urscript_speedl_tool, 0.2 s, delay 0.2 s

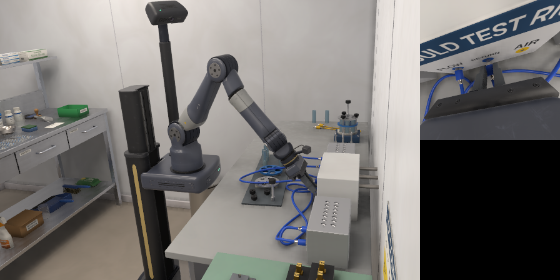R 325 638 1279, 56 80 -22, -36 0 -93, 16. Base. Camera 692, -3 31 95, 100 9 0

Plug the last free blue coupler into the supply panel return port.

speedl(in_tool([0.030, -0.002, 0.023, -0.01, 0.03, 0.00]), a=5)
rq_move(255)
set_base([-0.002, 0.000, 0.00])
